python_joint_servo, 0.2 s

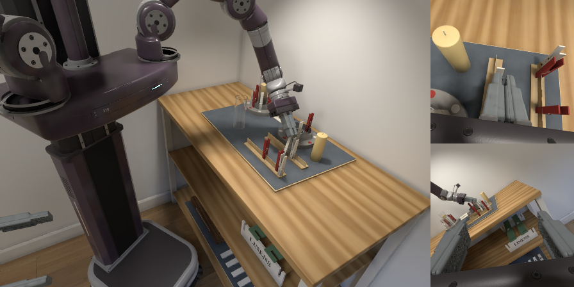R joints 79 57 44 74 -132 -89 -154, 258 -346 1019, 60 79 -7, 72 -58 -38, 94. L joints 45 39 68 47 -104 -45 -144, 469 376 934, 59 -38 -71, -55 -83 -1, 5. Torso joints 856. Base. Camera 625 -408 1408, -42 70 -57, 85 52 2
right.servo_j([1.384, 0.991, 0.770, 1.297, -2.306, -1.557, -2.691])
right.gripper.move(0.094)
left.servo_j([0.778, 0.680, 1.191, 0.824, -1.816, -0.787, -2.512])
left.gripper.move(0.005)
torso.move(0.856)
base.move(0.000, 0.000, 0.000)

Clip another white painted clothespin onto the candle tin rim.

left.servo_j([0.779, 0.642, 1.191, 0.851, -1.829, -0.791, -2.499])
left.gripper.move(0.000)
